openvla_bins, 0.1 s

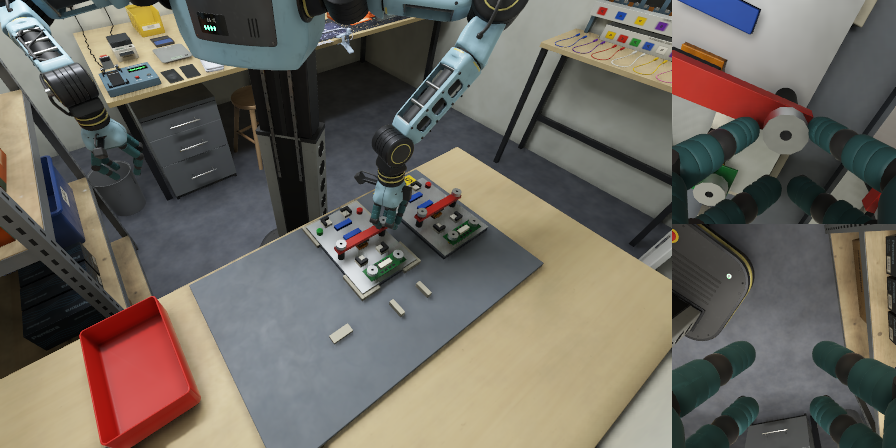R -521 -139 830, -3 60 80, -93 28 -24, 31, tips 19 -23 131, 19 24 131, -19 24 131, -19 -23 131. L 134 -7 844, 9 69 71, 52 -64 56, 26, tips 19 20 131, 19 -21 131, -19 -9 127, -19 10 127. Base. Camera 716, -1 -66 -75

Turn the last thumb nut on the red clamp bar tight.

128 128 128 128 128 128 71 128 128 128 128 128 128 128 128 128 128 128 128 128 126 131 129 99 95 66 128 128 128 128 130 129 128 128 128 128 128 128 128 128 128
